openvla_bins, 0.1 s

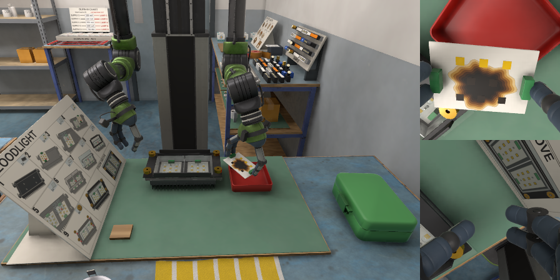R -272 19 901, -1 86 50, -88 -26 41, 29, tips 0 -23 145, 12 23 147, -12 23 147. L 107 70 842, -12 79 60, 63 53 -57, 91, tips 0 46 146, 12 -62 146, -12 -61 146. Base. Camera 1347, 1 -87 -50

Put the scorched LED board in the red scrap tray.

128 128 128 128 128 128 59 128 128 128 128 128 128 128 128 128 133 129 134 128 123 127 153 128 128 128 128 128 128 128 128 128 128 128 128
